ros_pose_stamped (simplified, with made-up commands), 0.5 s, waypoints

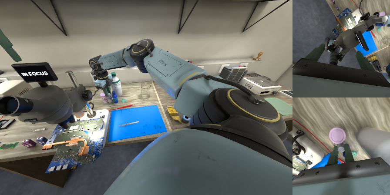R 596 -340 80, 0 0 -100, 34 -94 0, 20. L 424 -21 421, 2 -1 -100, -3 -100 1, 99. Camera 73 -69 483, 46 -62 -64, -80 -59 0
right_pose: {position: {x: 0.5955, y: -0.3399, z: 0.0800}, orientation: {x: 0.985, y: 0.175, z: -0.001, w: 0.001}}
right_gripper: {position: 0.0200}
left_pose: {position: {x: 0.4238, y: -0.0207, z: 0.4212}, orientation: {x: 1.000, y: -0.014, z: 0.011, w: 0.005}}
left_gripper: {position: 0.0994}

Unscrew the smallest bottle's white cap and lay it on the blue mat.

right_pose: {position: {x: 0.5885, y: -0.3407, z: 0.1730}, orientation: {x: 0.989, y: 0.149, z: -0.004, w: -0.007}}
right_gripper: {position: 0.0000}
left_pose: {position: {x: 0.4345, y: -0.0328, z: 0.4606}, orientation: {x: 0.970, y: -0.168, z: 0.162, w: 0.069}}
left_gripper: {position: 0.0770}
